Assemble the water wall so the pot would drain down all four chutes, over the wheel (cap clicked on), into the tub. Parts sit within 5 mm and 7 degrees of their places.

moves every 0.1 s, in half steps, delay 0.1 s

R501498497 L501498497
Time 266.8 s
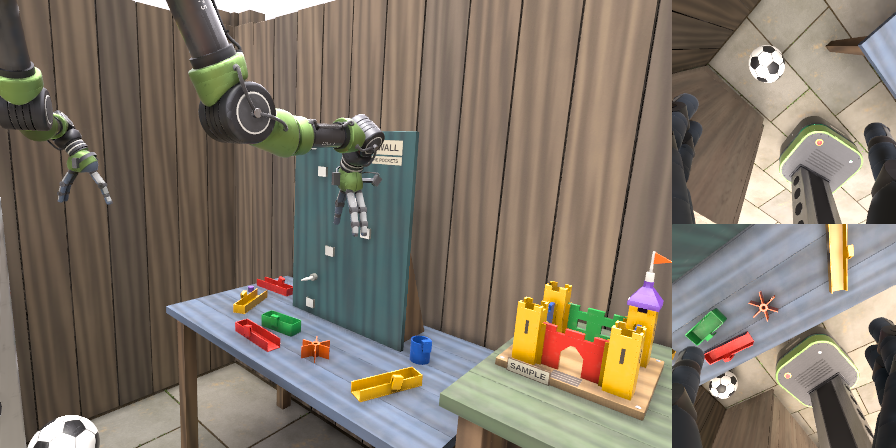C510 R512547520500600500537500407126t500425646i512574647m488574647e460486440 L304548590499600505600501497126t500575645i512426647m488426647e319483509

R500498496
R501498493 B501500501
R501500488 B503500502
R501500484 B504501502
R501500482500502500500 B505501503
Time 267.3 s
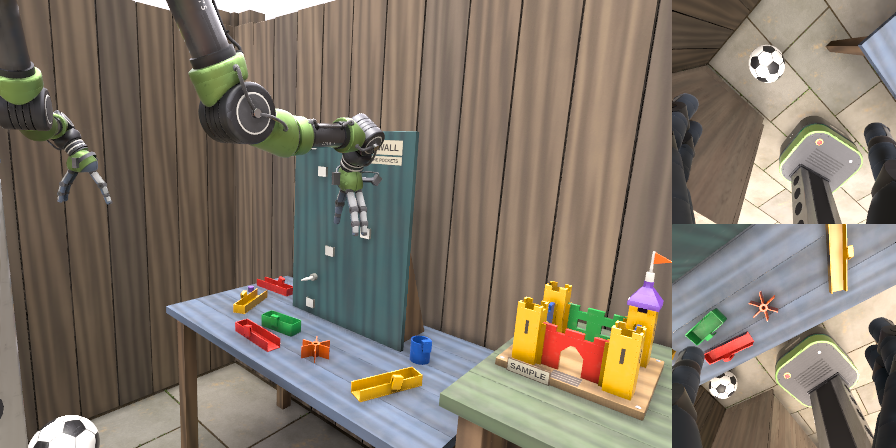C510 R512547520500600501537500407126t500425646i512574647m488574647e460486440 L303548591499600505600501497126t500575645i512426647m488426647e319483509

R500500476 B506501504
R500498471500502500500 B508501504
R500498467500502500500 B509501504
R501500464500504500500 B509501506
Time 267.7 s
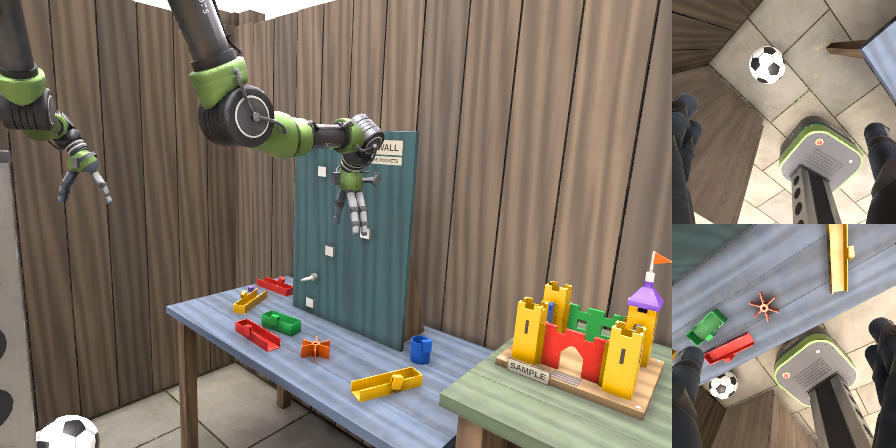C510 R512547520500600500537500407126t500425646i512574647m488574647e459487441 L303548593499600505600501498126t500575645i512426647m488426647e319483511

R501500460 B510502507
R501498455500504500500 B511502507
R501500453 B512502507
R502500451500504500500 B513502507
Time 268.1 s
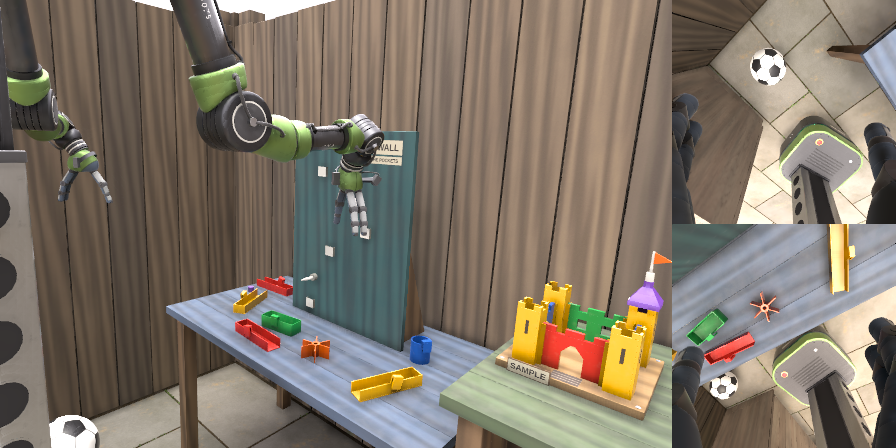C510 R512547521501600501537500407126t500425646i512574647m488574647e458489442 L301548596499600505600501500126t500575645i512426647m488426647e319483514

R501500449500504500500 B514502508
R501500445500504500500 B515502509
R502500442500504500500 B515502509
R501500440500504500500 B515502509
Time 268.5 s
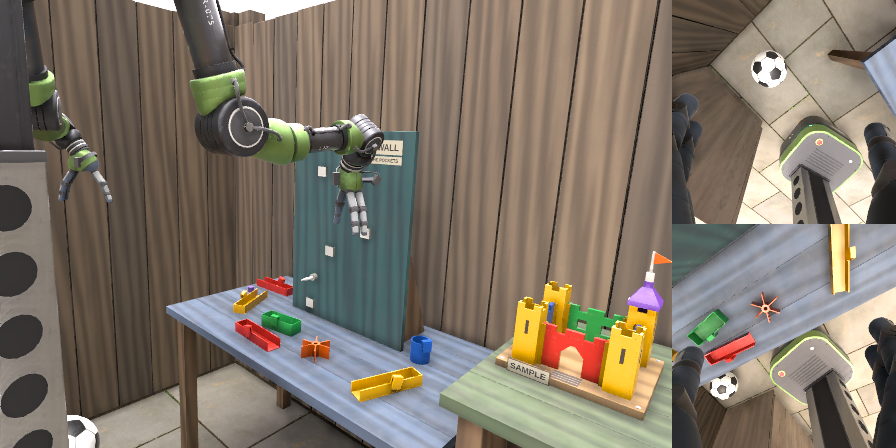C510 R512547521501600501537500407126t500425646i512574647m488574647e456492444 L299548600499600504600501503126t500575645i512426647m488426647e319483518

R501498440500504500500 B516502509
R500498438500504500500 B516503510
R502500437500506500500 B516503510
R502500437500506500500 B516502510
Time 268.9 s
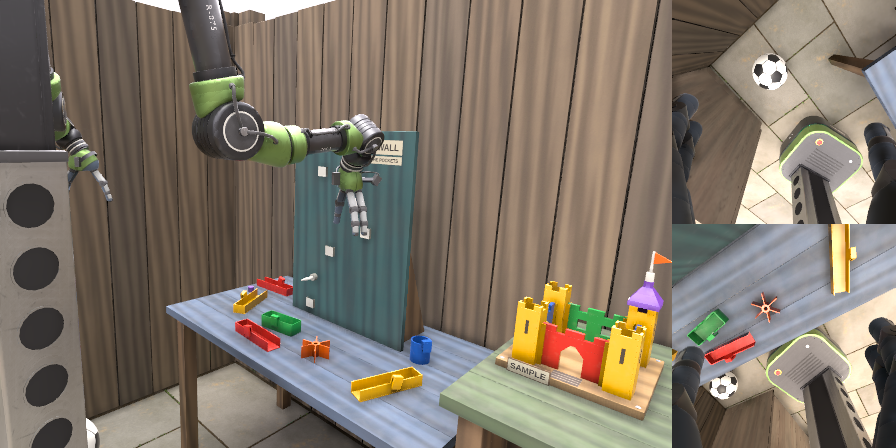C510 R512547521501600501538501407126t500425646i512574647m488574647e454493447 L296548604498600504600501506126t500575645i512426647m488426647e319483523

R499500436498506501500 B517502509
R502498437 B517502509
R502500437500504500500 B516503510
R502500437500504500500 B516503510
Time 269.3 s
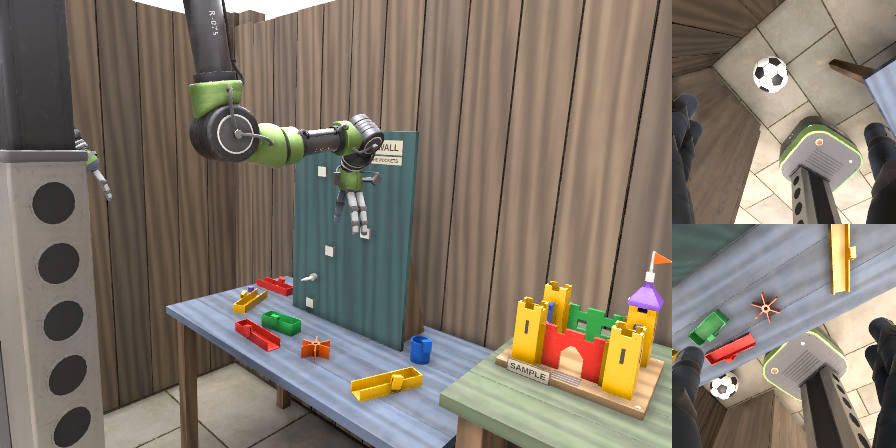C510 R512547521500600501537500407126t500425646i512574647m488574647e451495450 L294548609498600504600501508126t500575645i512426647m488426647e319483529

R500498438500506500500 B516502509
R499498441 B515502509
R503500444500504500500 B514502509
R503500446500504500500 B514502508
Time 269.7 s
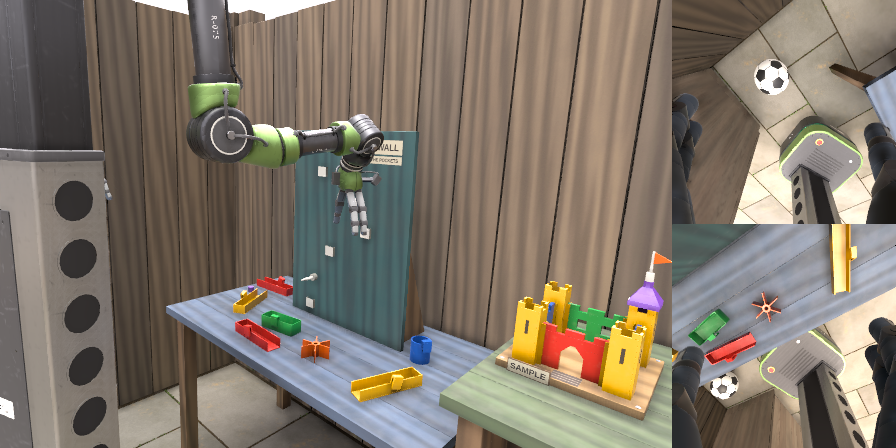C510 R512547521500600501537501407126t500425646i512574647m488574647e448495454 L291548613498600504599501511126t500575645i512426647m488426647e318483533

R503500448500504500500 B514502507
R502500451498504501500 B513502507
R501500453498504501500 B512502507
R500500456 B510502507
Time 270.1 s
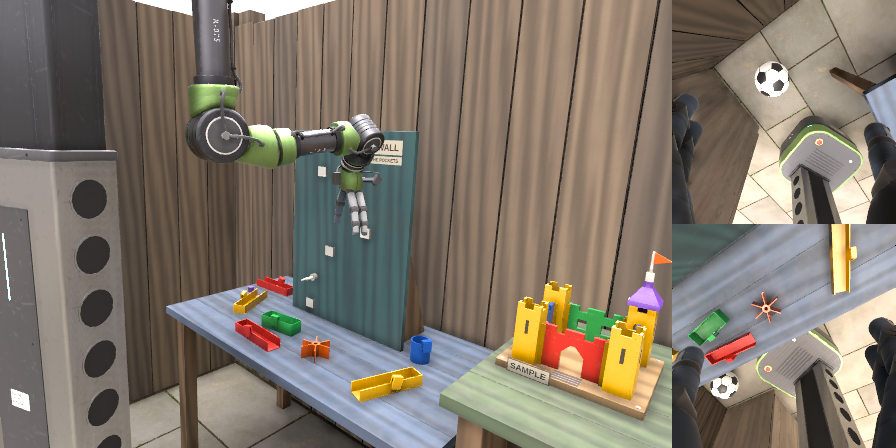C510 R512547521500600501537501407126t500425646i512574647m488574647e446495459 L289548616498600504599501514126t500575645i512426647m488426647e318483538

R501500460500502500500 B509501506
R500500462500502500500 B509501505
R503500468500502500500 B508501505
R503500474500502500500 B507501504
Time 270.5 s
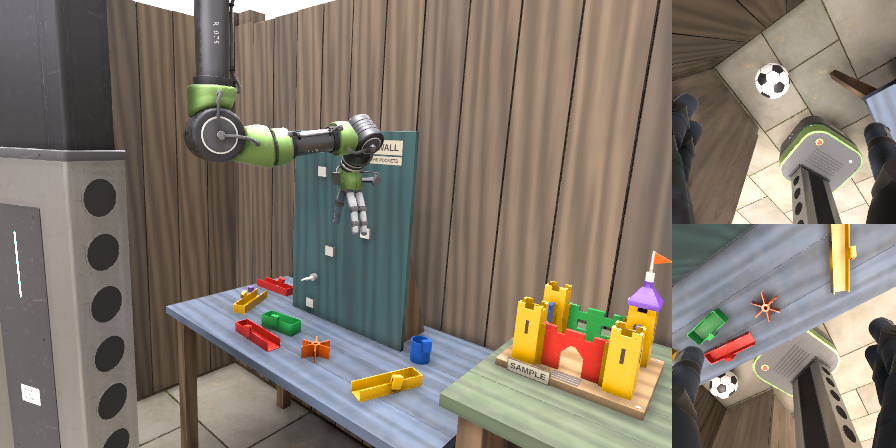C510 R512547521500600501538501407126t500425646i512574647m488574647e443495462 L287548618498600504599501515126t500575645i512426647m488426647e318483541

R501498478500502500500 B505501503
R500500480500502500500 B504501502
R500500485 B503500502
R499500489
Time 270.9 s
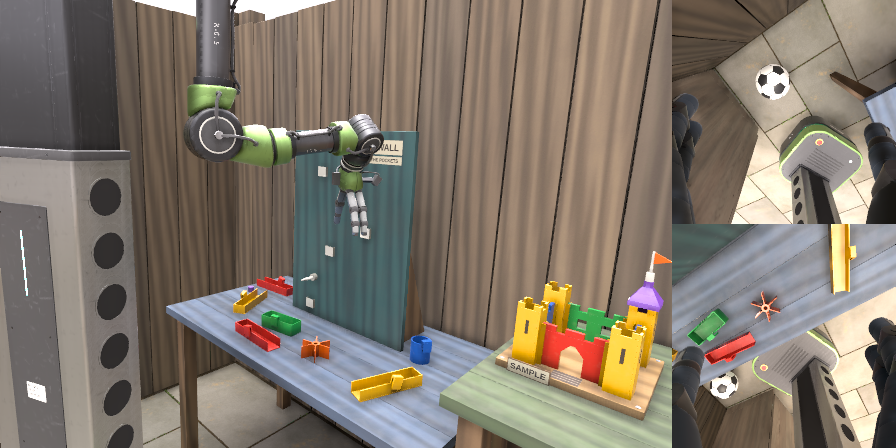C510 R512547521500600501537501407126t500425646i512574647m488574647e442495465 L286548620498600504599501516126t500575645i512426647m488426647e317483543

hold
R502500495
hold
hold
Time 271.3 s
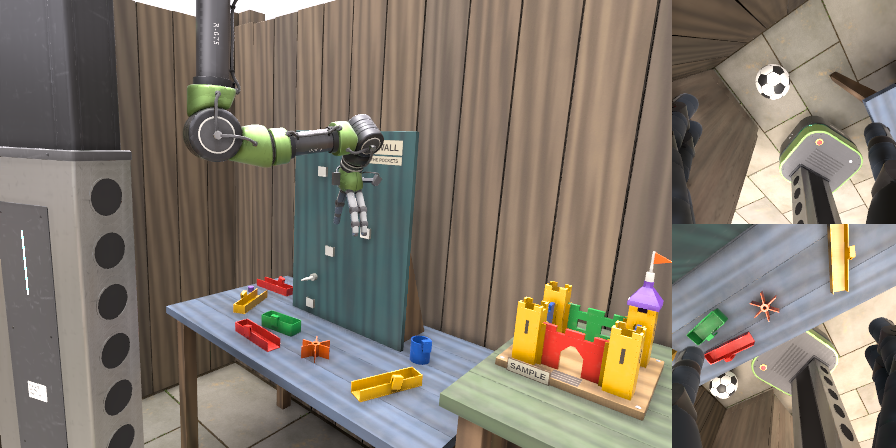C510 R512547520500600501537501407126t500425646i512574647m488574647e442495465 L286548620498600504599501516126t500575645i512426647m488426647e317483543

hold
hold
R501506497 L501504497
R501514497e500514500 L501512497e500514500
R501524497e500526500 L501522497e500526500
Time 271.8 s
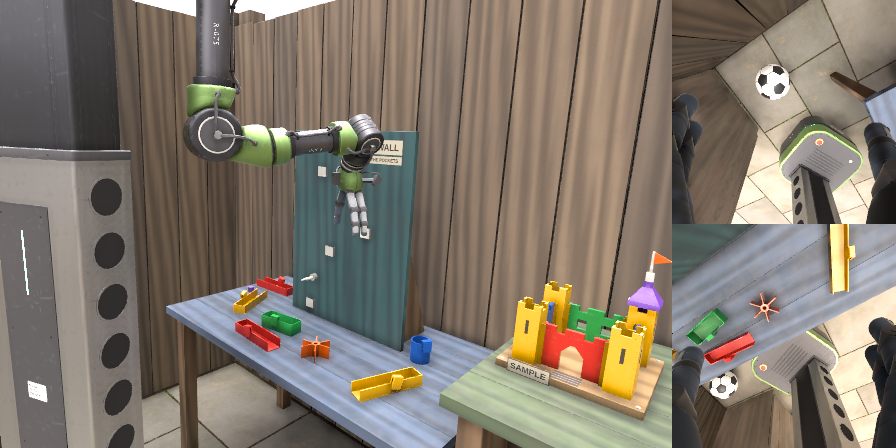C510 R512548521500600501537500407126t500425646i512574647m488574647e442495465 L286548620498600504599501516126t500575645i512426647m488426647e317483543

R499532498e500538500 L501530497e500538500
R499540498e500544500 L501540497e500544500
R501550497e500548500 L501550497e500548500
R501560497e500550500 L501558497e499550503
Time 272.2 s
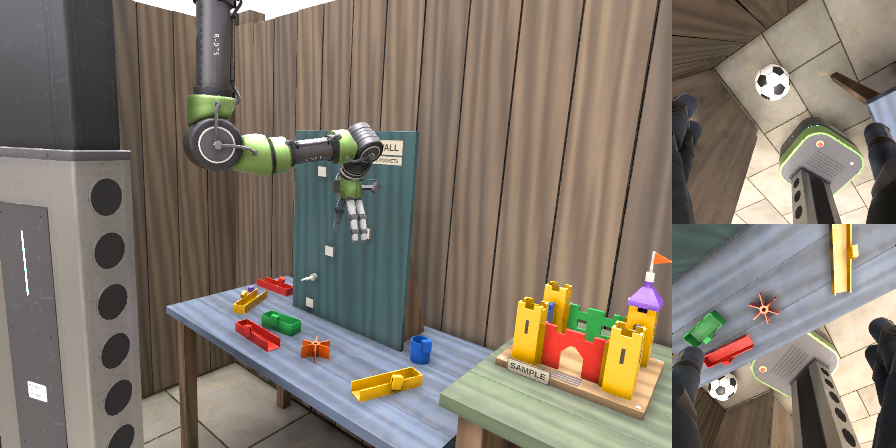C510 R512553520500600501537500407126t500425646i512574647m488574647e442501465 L286553620498600504599501516126t500575645i512426647m488426647e317489543

R501562497e500550500 L501558497e499550503
R501556497e500550500 L499554498e499550503
R501554497e500550500 L499552498e499550503
R501548497e500550500 L499548498e500550500
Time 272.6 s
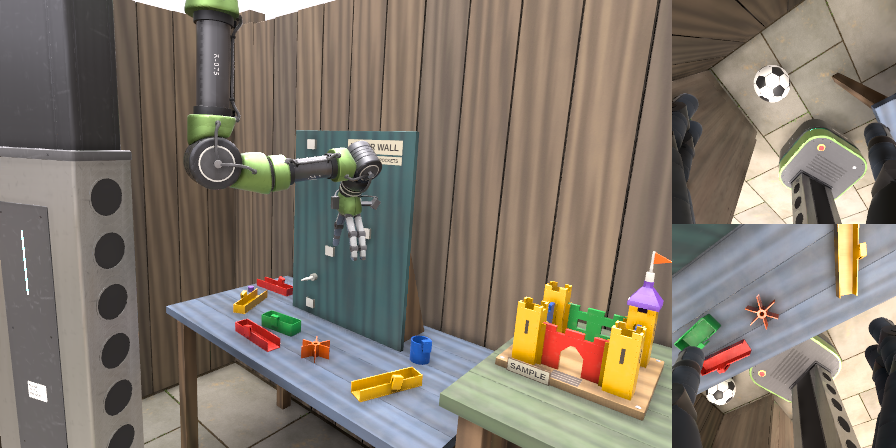C510 R512564520500600501537500407126t500425646i512574647m488574647e442510465 L286564620498600504599501516126t500575645i512426647m488426647e317498543

R501548497e500550500 L501548497e500550500
R501550497e500550500 L501548497e500550500
R501550497e500550500 L501548497e500550500
R501548497e500550500 L501546497e500550500
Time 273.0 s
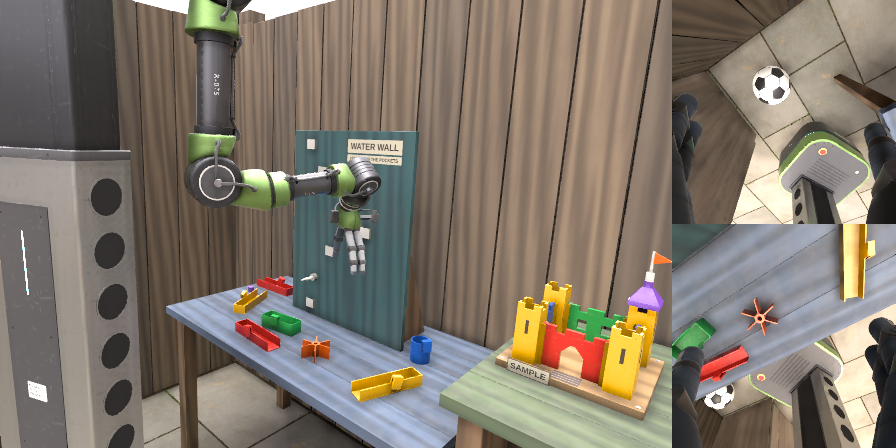C510 R512573520500600501537500407126t500425646i512574647m488574647e442519465 L286573620498600504599501516126t500575645i512426647m488426647e317506543

R500548500e500550500 L501548497e500550500
R500548500e500550500 L501548497e500550500
R501548497e500550500 L502546499e501550502
R501550497e500550500 L502548499e499550503
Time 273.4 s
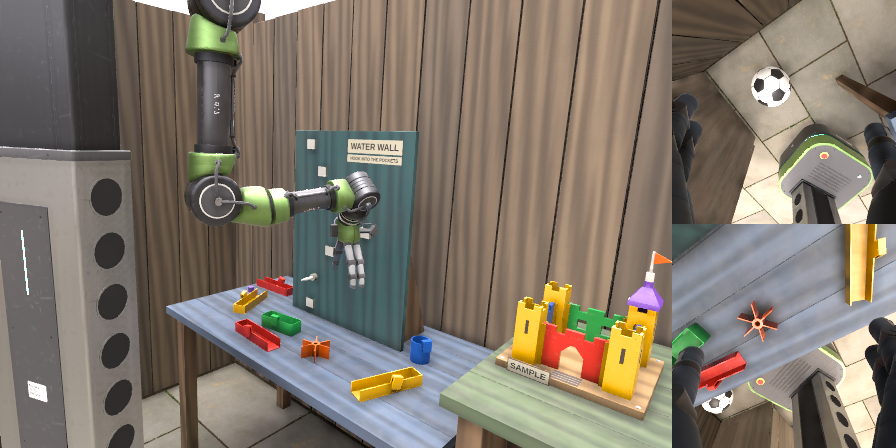C510 R512581520500600501537500407126t500425646i512574647m488574647e442527465 L286582619498600504599501516126t500575645i512426647m488426647e317515543

R501550497e500550500 L502548499e501550502
R501550497e500550500 L499548498e500550500
R501550497e500550500 L499548498e500550500
R501548497e500550500 L499546498e500550500
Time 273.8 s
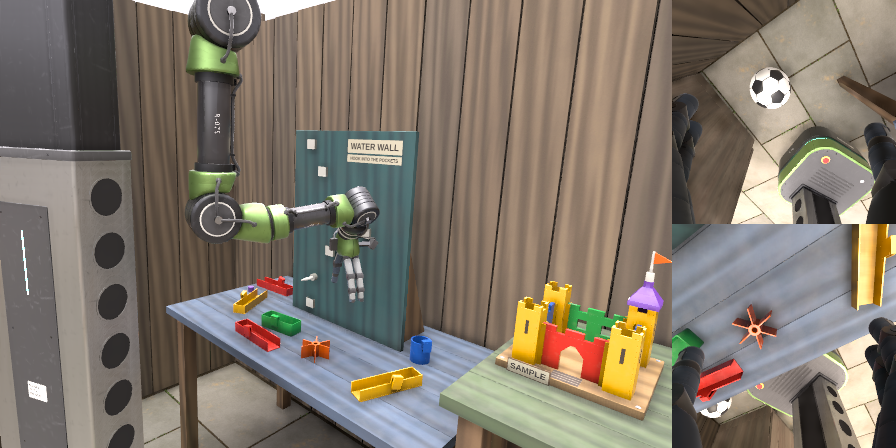C510 R512590520500600501537500407126t500425646i512574647m488574647e442536465 L286591620498600504599501516126t500575645i512426647m488426647e317524543

R499550498e500550500 L501548497e500550500
R500550500e500550500 L501548497e500550500
R500548500e500550500 L501546497e500550500
R501550497e501550502 L501548497e500550500
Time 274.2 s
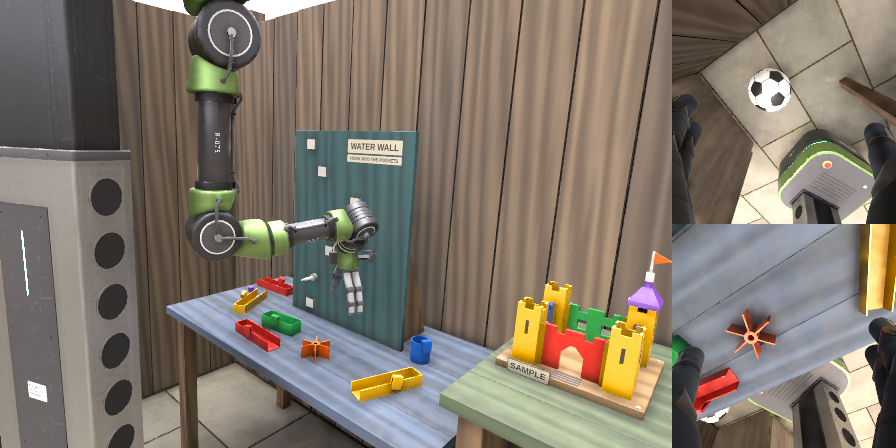C510 R512599520500600501537500407126t500425646i512574647m488574647e442545465 L286600620498600504599501516126t500575645i512426647m488426647e317533543

R501548497e500550500 L501548497e500550500
R501550497e500550500 L501550497e500550500
R501548497e500550500 L500548500e500550500
R501550497e500550500 L500548500e501550502
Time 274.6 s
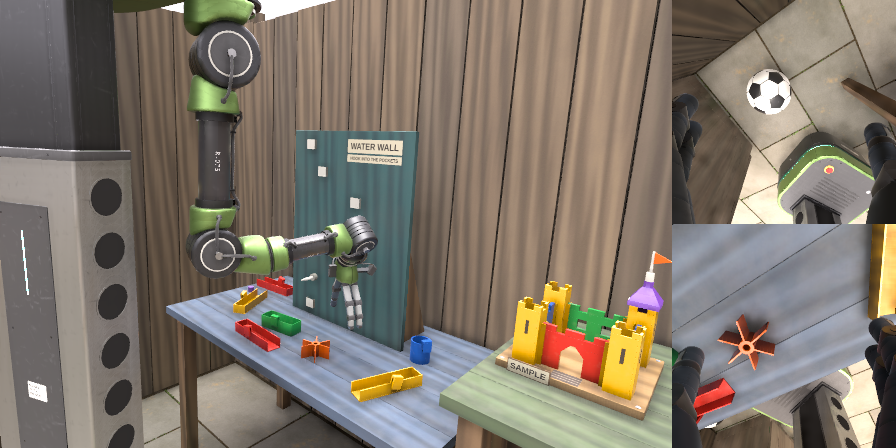C510 R512608520500600501537500407126t500425646i512574647m488574647e442554465 L286609619498600504599501516126t500575645i512426647m488426647e317542543

R502550499e500550500 L500546500e500550500
R500548500e500550500 L501546497e500550500
R500544500e500550500 L501542497e500550500
R499536498e500548500 L501534497e502550499
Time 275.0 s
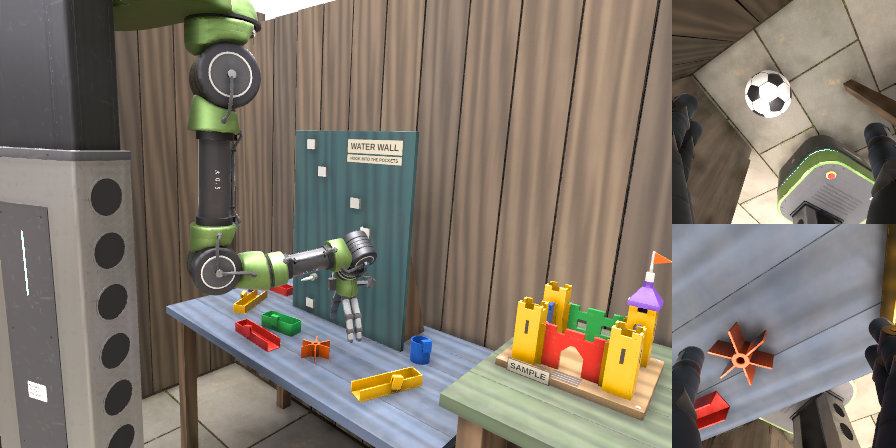C510 R512617520500600501537500407126t500425646i512574647m488574647e442563465 L286617620498600504599501516126t500575645i512426647m488426647e317551543

R501526497e500538500 L501524497e500538500
R501516497e500522500 L501514497e500522500
hold
hold
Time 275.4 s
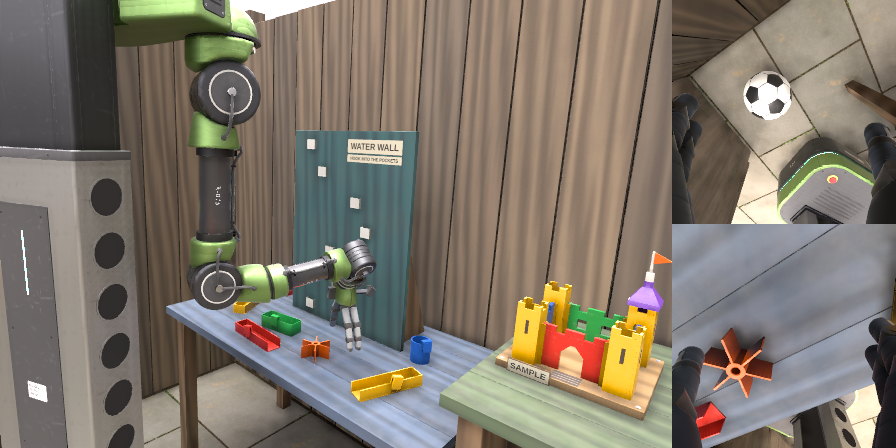C510 R512622520500600501537500407126t500425646i512574647m488574647e442570465 L286622620498600504599501516126t500575645i512426647m488426647e317558543

hold
R490502511499496503500t500503500i500497500m500497500
R476502524495490504500t500512500i500489500m500489500
R463500544492482510500i500488500m500488500
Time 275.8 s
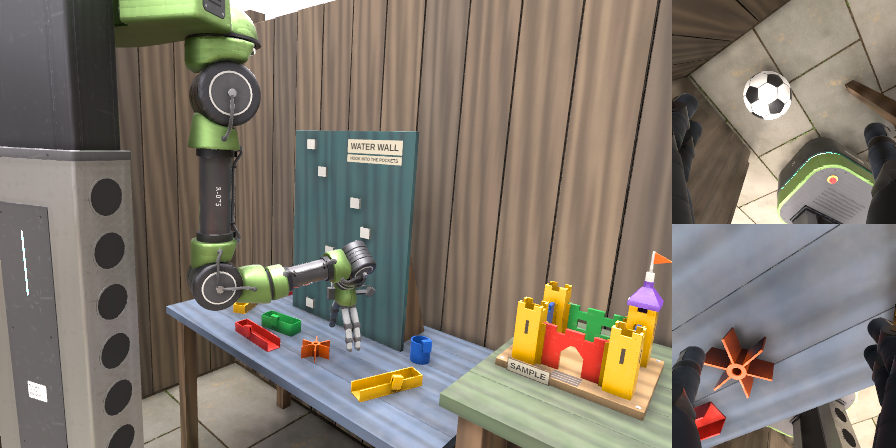C510 R511622521500600500538500408126t500427646i512571647m488571647e442570465 L286623619498600504599501516126t500575645i512426647m488426647e317558543

R452500558487478515500t500511499i500489499m500489499
R437500573485472520500t500511499i500490499m500490499
R423502586483468521500t500511500i500489500m500489500
R413504593485462520500t500512500i500488500m500488500
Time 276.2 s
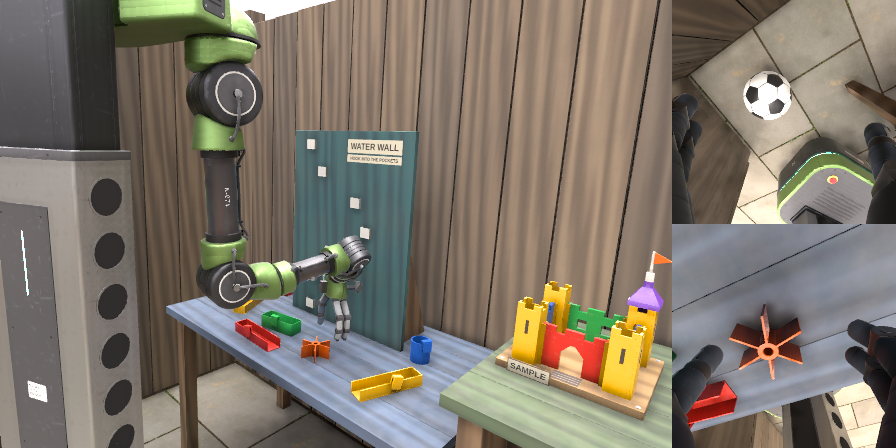C510 R502623532491599491551497414096t500443645i512556646m488556646e447570468 L286623619498600504599501516126t500575645i512426647m488426647e317558543

R409504599491460518500t500512500i500487500m500487500
R417498602497460512500t500512500i500488500m500488500
R430492601500462509500t500512500i500488500m500488500
R445492591503466505500t500512500i500488500m500488500
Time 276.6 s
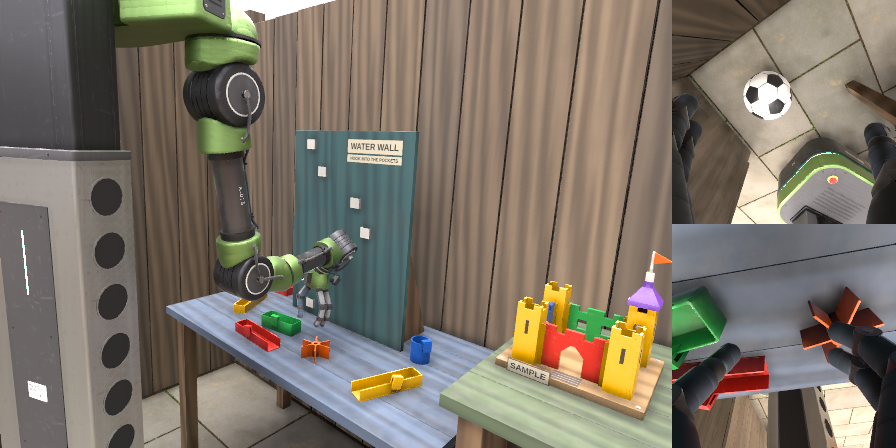C510 R487623550486597482571497429066t500458645i512541647m488541647e455570477 L286623620498600504599501516126t500575645i512426647m488426647e317558543

R456500577503472503500t500512500i500488500m500488500
R470514554505480502500t500512500i500488500m500488500
R481524531t500512500i500488500m500488500
R492520510503494501500t500504499i500497499m500497499
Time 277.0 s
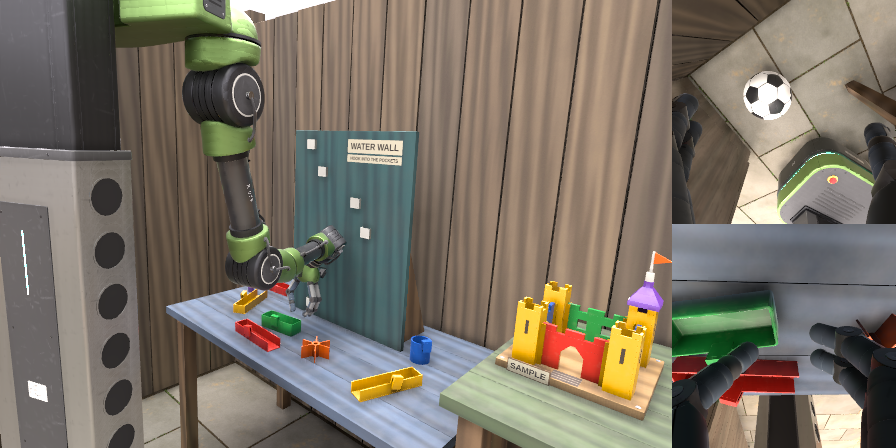C510 R480624563487597481581499442037t500473646i512527647m488527647e458567487 L286623620498600504599501516126t500575645i512426647m488426647e317558543

Rt500514495i500489497m500489497
Rt500502500i500498500m500498500
Rt500512496i500490498m500490498
Rt500497502i500500501m500500501
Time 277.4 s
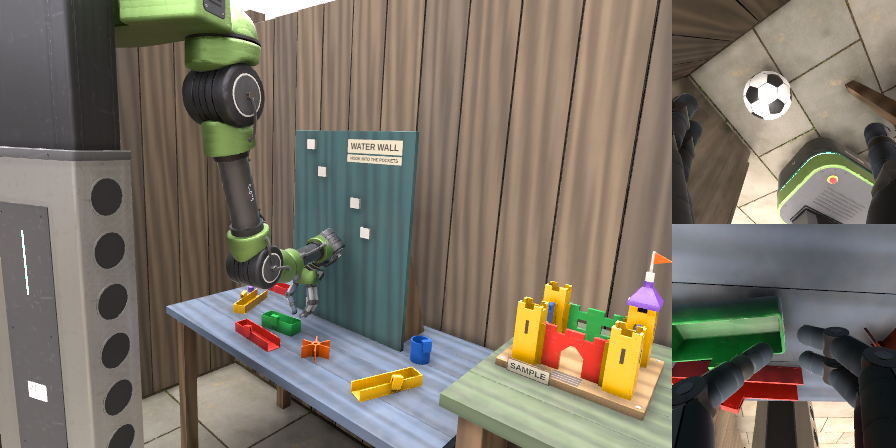C510 R479626564487597481582500443020t500482644i512519645m488519645e459567489 L286623619498600504599501516126t500575645i512426647m488426647e317558543

R502500499t500506499i500495499m500495499
Rt500495503i500503502m500503502
R499506498t500496502
R498518496
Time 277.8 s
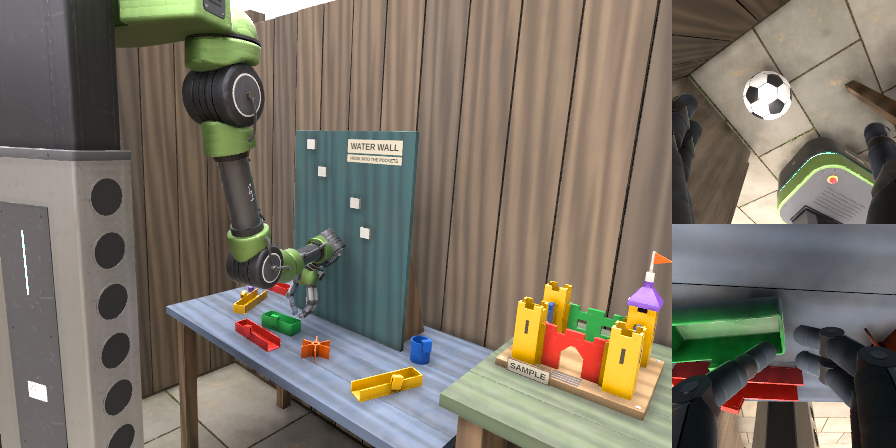C510 R479626564487597482582500443016t500483644i512517646m488517646e459567489 L286623619498600504599501516126t500575645i512426647m488426647e317558543

R497532495
R497542495
R497542495
R497536495
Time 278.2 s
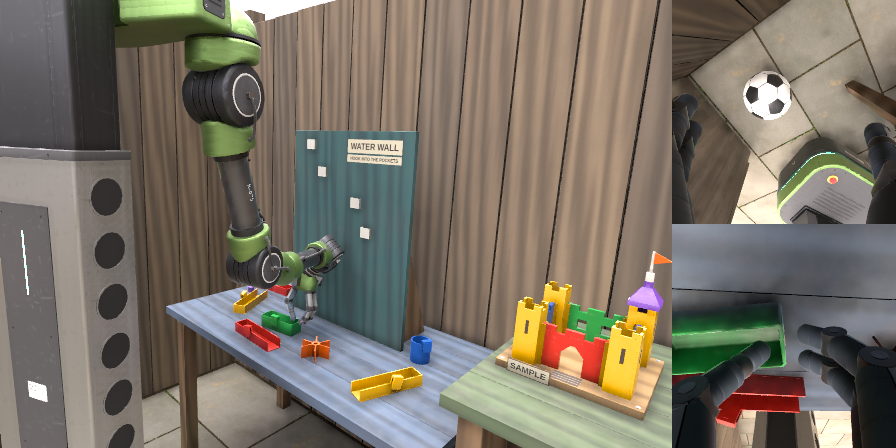C510 R478632563487597481582500443021t500480646i512519647m488519647e459567488 L286623619498600504599501516126t500575645i512426647m488426647e317558543

R498526496
hold
hold
hold
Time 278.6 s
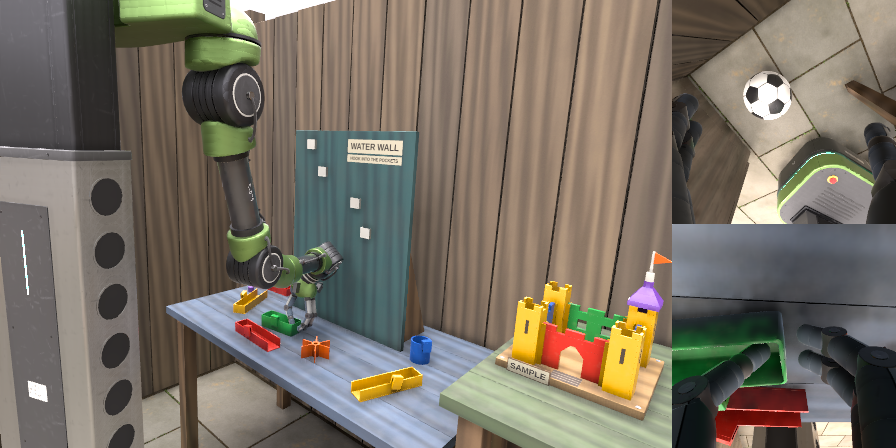C510 R478636563487597481582500443021t500480646i512519647m488519647e459567489 L286623619498600504599501516126t500575645i512426647m488426647e317558543

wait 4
R501498497
hold
hold
R501500497
hold
Rt500504500i500495500m500495500
Rt500505500
Rt500505500i500494500m500494500
Rt500505500i500494500m500494500
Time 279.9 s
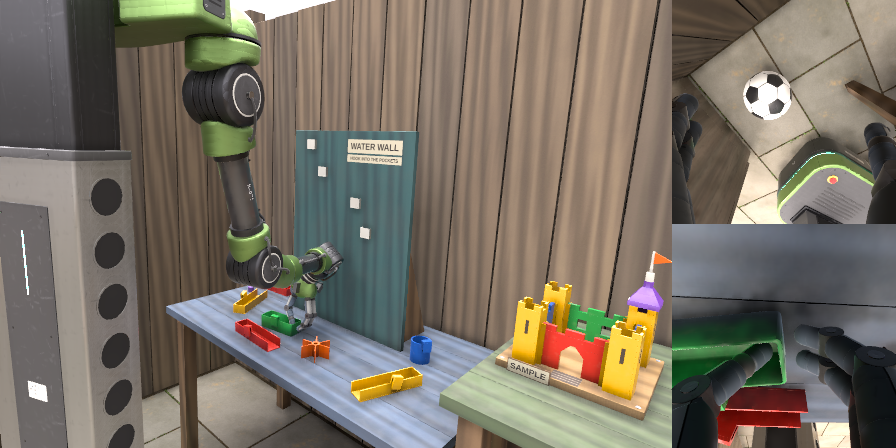C510 R478636563487597482582500443015t500483646i512516647m488516647e459567488 L286623619498600504599501516126t500575645i512426647m488426647e317558543

Rt500505500i500494500m500494500
Rt500505500i500494500m500494500
Rt500505500i500494500m500494500
Rt500505500
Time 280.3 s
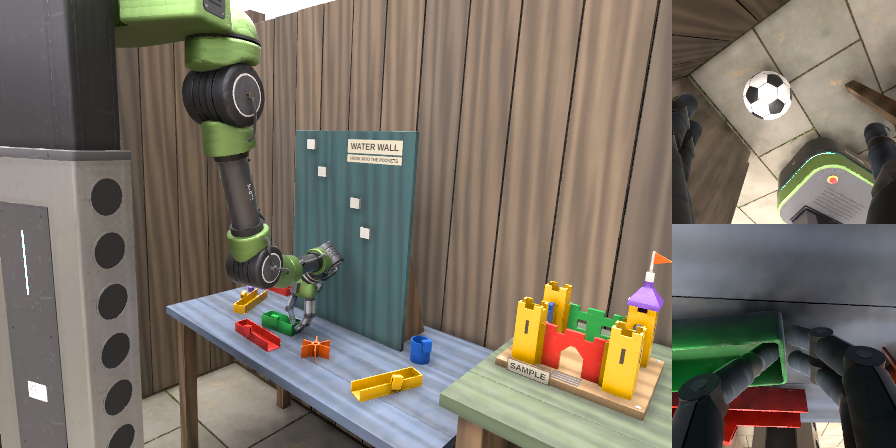C510 R478636563487597482582500443003t500489646i512509647m488509647e459567488 L286623619498600504599501516126t500575645i512426647m488426647e317558543

Rt500506497i500495497m500495497
Rt500518490i500485492m500486492
Rt500528481i500477486m500477486
Rt500529480i500475486m500476486
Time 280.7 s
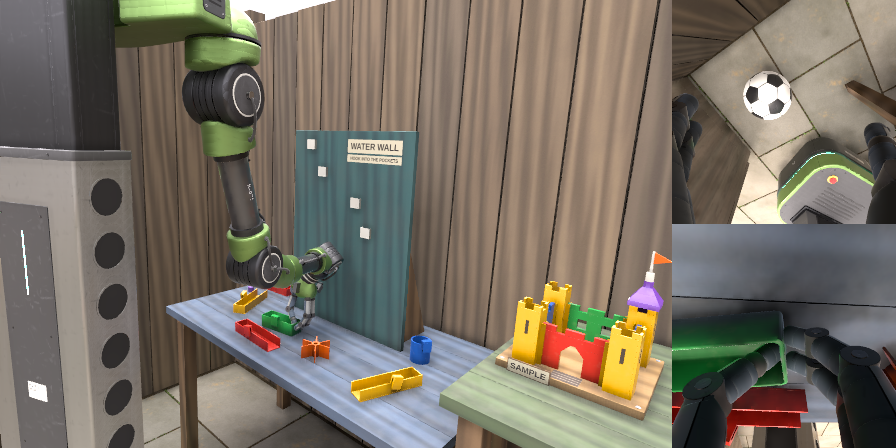C510 R478636563487597482582500443000t500492645i512506646m488506646e459567488 L286623619498600504599501516126t500575645i512426647m488426647e317558543

R502496499m500476486
R500480500
R497462503504498498500i500475486
R486446513509486491500t500528482
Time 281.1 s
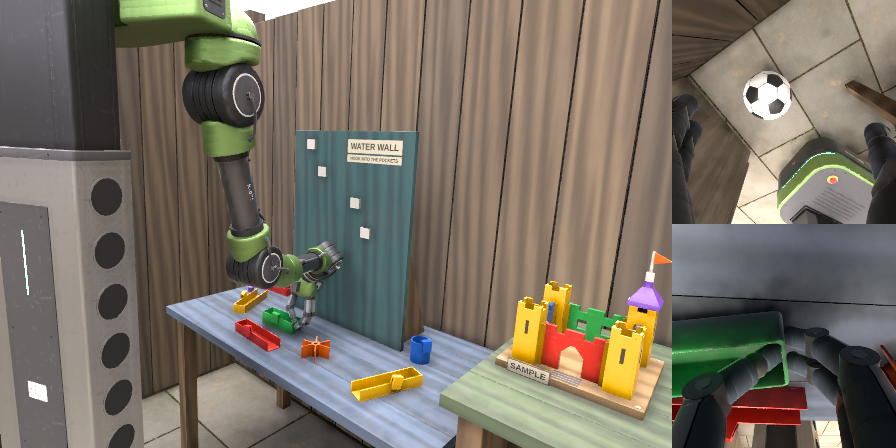C510 R478634563487598482582500443000t500493644i512506646m488506646e459567488 L286623619498600504599501516126t500575645i512426647m488426647e317558543

R473440523517474484500
R460446538524458476500
R449456548530446471500
R445464556533436467500
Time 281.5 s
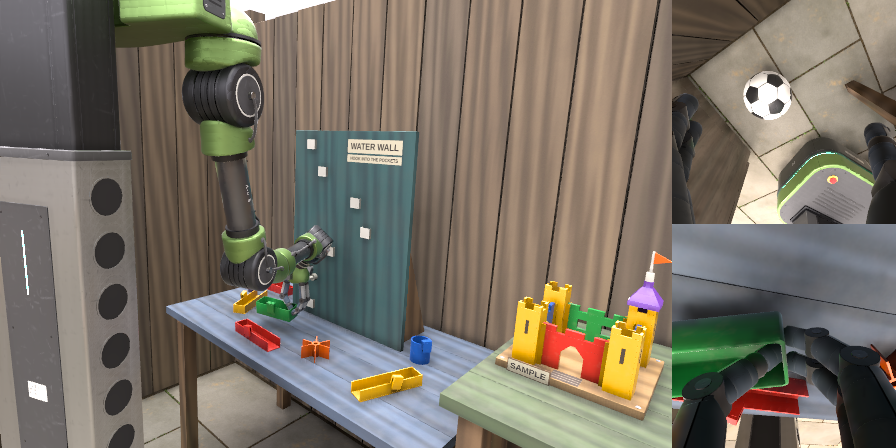C510 R474625568501600491591496458000t500493644i512506646m488506646e456568487 L286623619498600504599501516126t500575645i512426647m488426647e317558543

R444470559533432467500
R449476561529428467500
R456484562523426469500
R466492564517424470500
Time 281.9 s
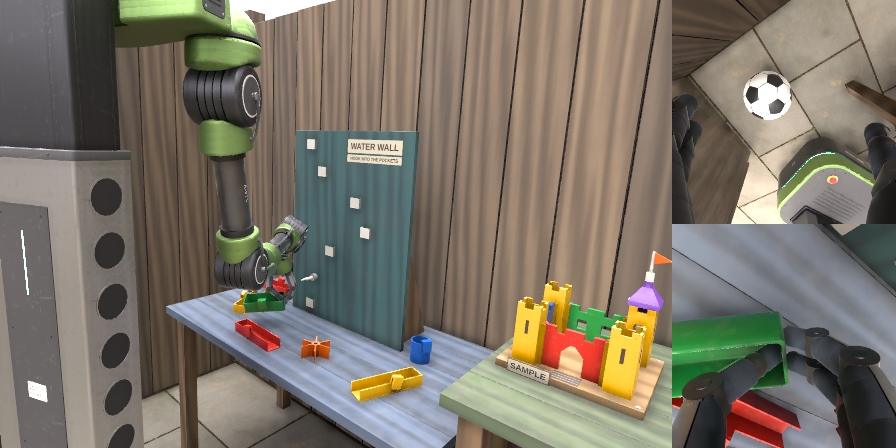C510 R465620580521597515598480497000t500493644i512506646m488506646e452568486 L286623619498600504599501516126t500575645i512426647m488426647e317558543

R476498562509422472500
R486506555500420471500
R492506550496420471500
R500508542492420473500
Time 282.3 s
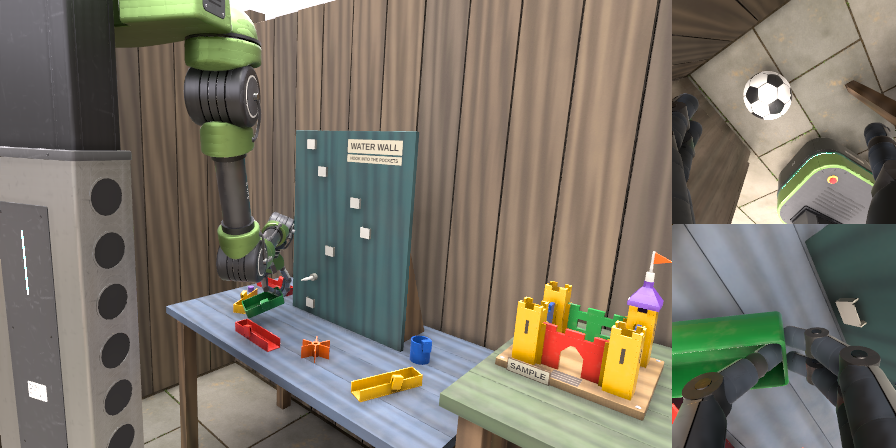C510 R461620591527591531583462540000t500493644i512506646m488506646e451566494 L286623620498600504599501516126t500575645i512426647m488426647e317558543

R504508533490420474500
R506508523489420476500
R506506517487420477500
R504504514485420478500
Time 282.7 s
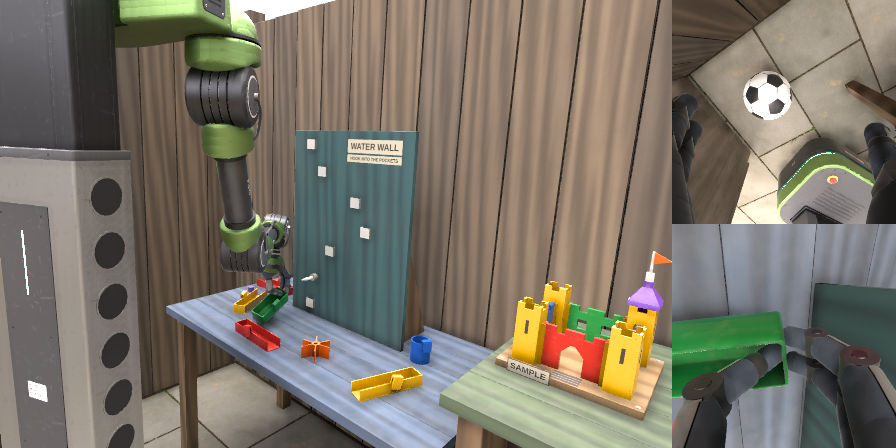C510 R461622597524589538547455576000t500493644i512506646m488506646e450563503 L286623620498600504599501516126t500575645i512426647m488426647e317558543

R503504512483420477500
R499502507479420479500
R498502505477422478500
R497498503475422479500
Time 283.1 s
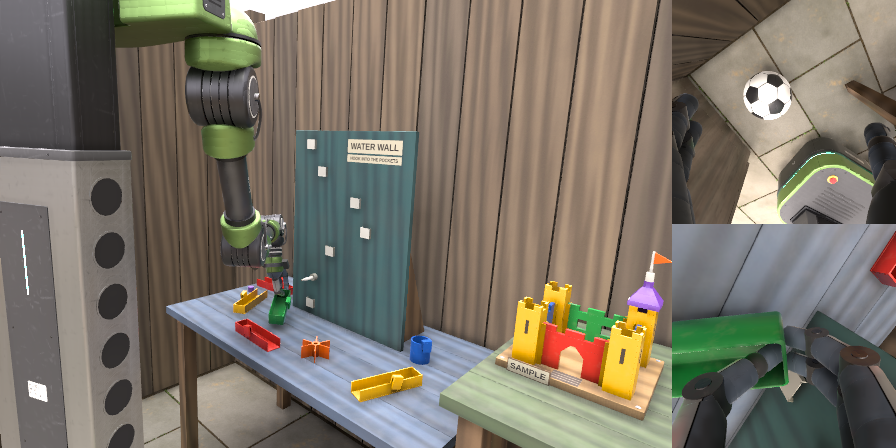C510 R461622600517591538499461592000t500493644i512506646m488506646e449561508 L286623619498600504599501516126t500575645i512426647m488426647e317558542

R497498503472424478500
R499494503471426480500
R503494503469432481500
R507492506470442483500
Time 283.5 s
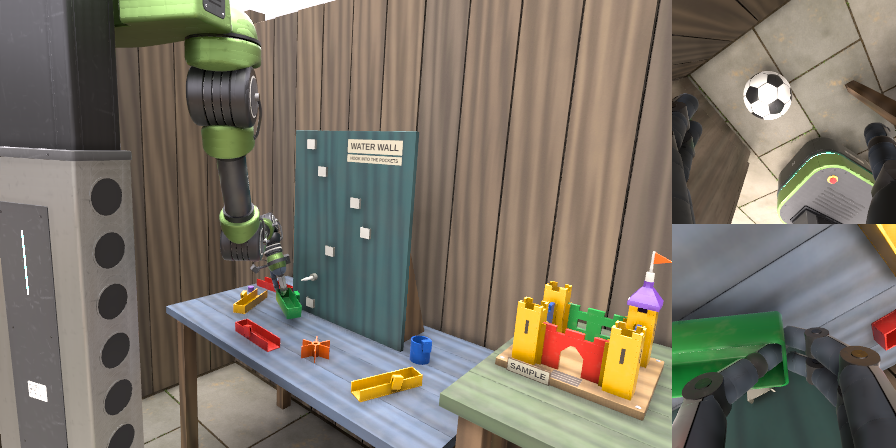C510 R461622600513595529453480586000t500493644i512506646m488506646e447559512 L286623619498600504599501516126t500575645i512426647m488426647e317558542

R512494508473452484500
R517496514479466488500
R520500515485476491500
R515498513
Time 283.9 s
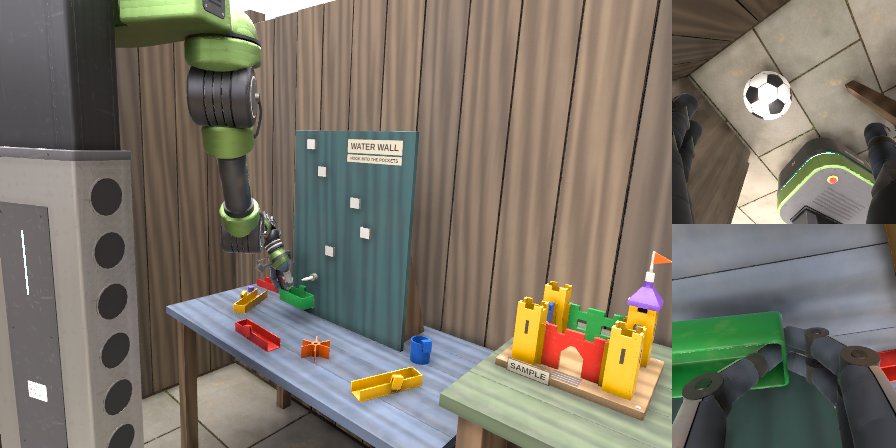C510 R463622602515597518430498572000t500493644i512506646m488506646e445555518 L286623620498600504599501516126t500575645i512426647m488426647e317558542

hold
hold
hold
R510506508504498505500
R517514518506496508500
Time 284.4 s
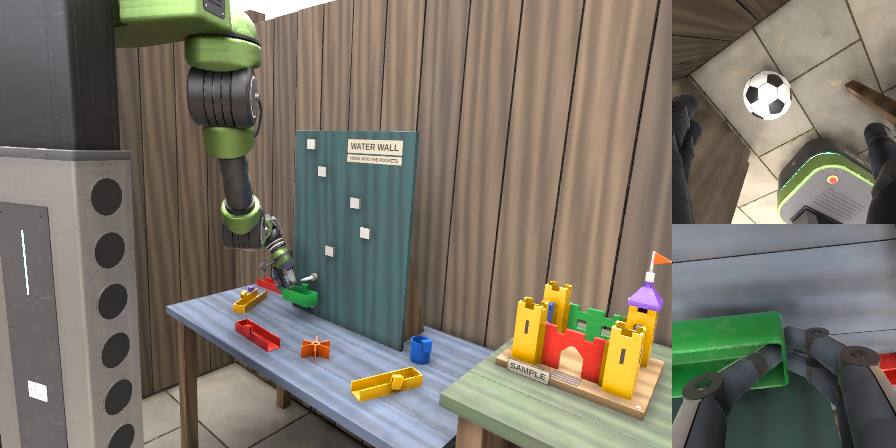C510 R465622604515597516427500569000t500493644i512506646m488506646e446554521 L286623619498600504599501516126t500575645i512426647m488426647e317558542

R521516521
R517512518t500527483i500474485m500475486
R511512510503500501500
R506514504
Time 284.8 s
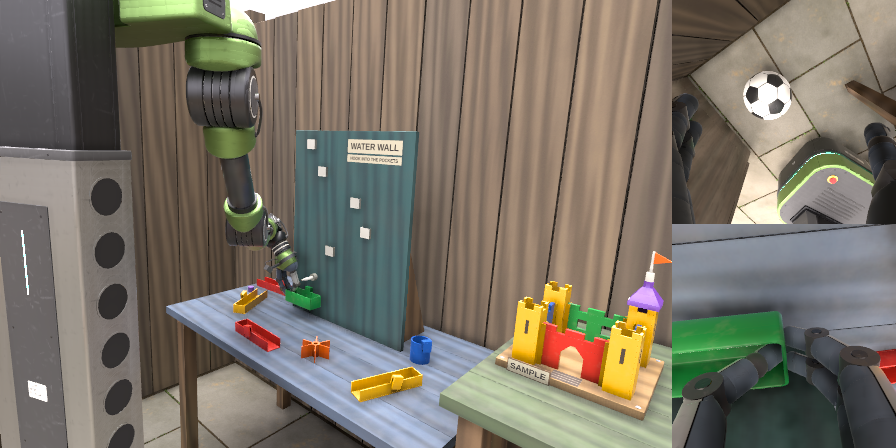C510 R467624607512598519426496568000t500493644i512506646m488506646e447552524 L286623620498600504599501516126t500575645i512426647m488426647e317558542

R504518500
R503522501
R502526499501500502500
R501528497503500503500
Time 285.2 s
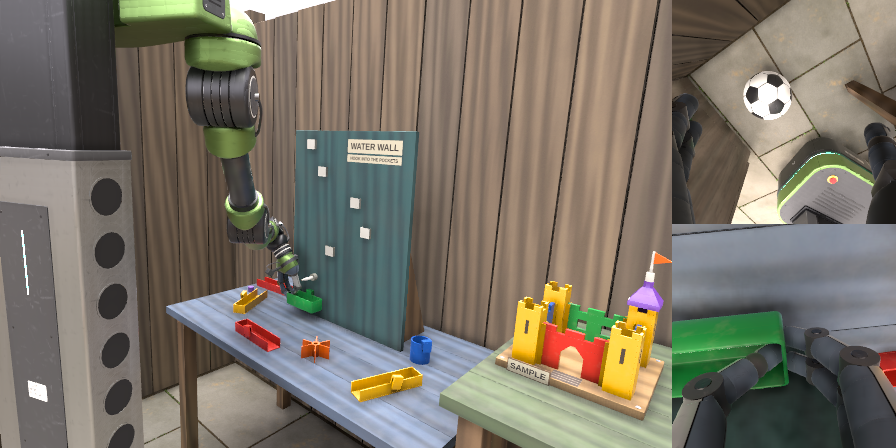C510 R468628608511597519426495568000t500493644i512506646m488506646e448551525 L286623619498600504599501516126t500575645i512426647m488426647e317558542

R501526497503500503500
R501522497503500503500
R501512497
hold
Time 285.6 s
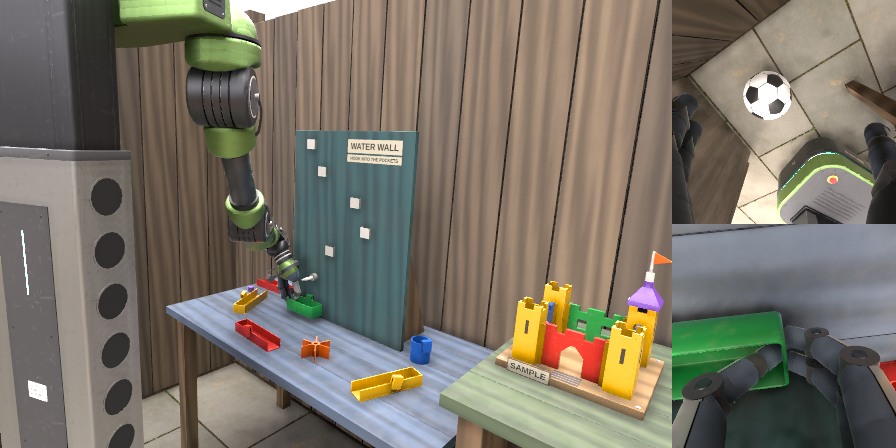C510 R468633608510597521427493567000t500493644i512506646m488506646e448550526 L286623620498600504599501516126t500575645i512426647m488426647e317558542

hold
hold
R502500499t500521488i500480489m500481490 L518498492498504501500t500496500i500504500m500504500
Rt500507497i500493497m500493497 L539498484496508500500t500488500i500512500m500512500
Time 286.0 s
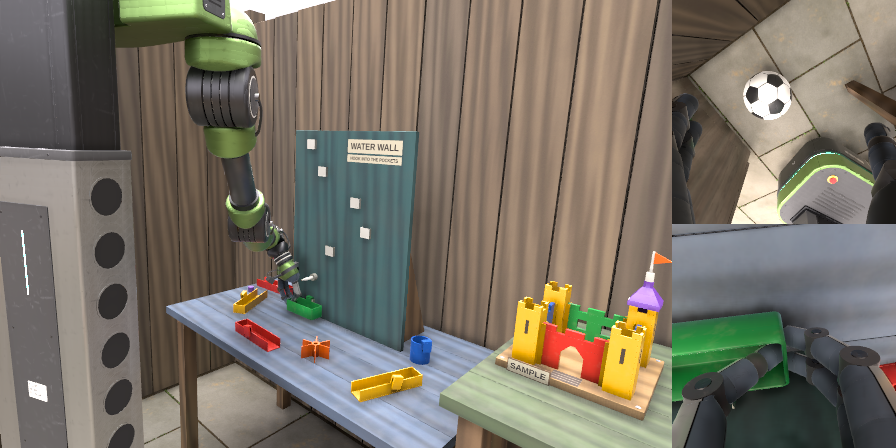C510 R468634608510597521427492567000t500493644i512506646m488506646e448550526 L286623619498600504599501516126t500575645i512426647m488426647e317558542

Rt500499500i500501500m500501500 L565500474492514502500t500488500i500512500m500512500
R503498497t500498500i500502500m500502500 L585500470490516502500t500489500i500511500m500511500
Rt500497500i500503500m500503500 L609502465486520504500t500489500i500511500m500511500
R500496496t500497500i500503500m500504500 L627502461485522505500t500489500i500511500m500511500
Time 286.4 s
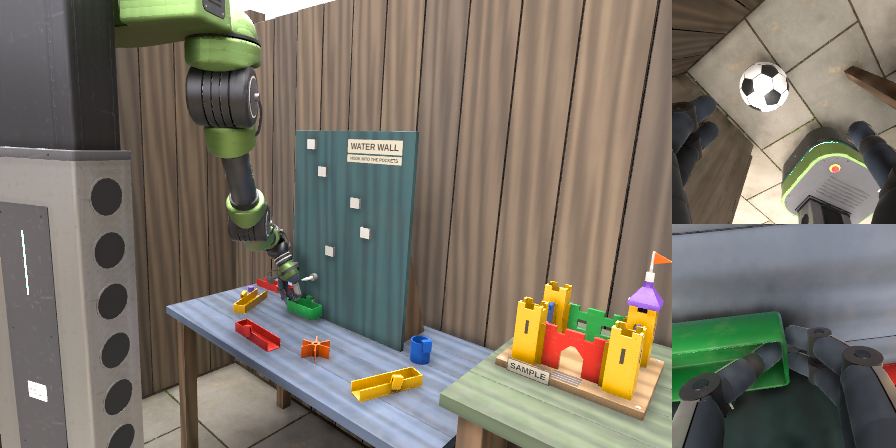C510 R468634608510597521427492567002t500490645i512509647m488509647e448550526 L297623615497600499600503508102t500561646i512441647m488441647e323561539

R497484495t500488501i500513500m500514500 L640504460483522506500t500489500i500511500m500511500
R495472494t500480501i500520500m500520500 L646506459484522508500t500489500i500511500m500511500
R489460485502502499500t500474501i500526500m500525500 L648506458485520507500t500489500i500511500m500511500
R478452475505504497500t500482500 L647508456485520507500t500489500i500511500m500511500
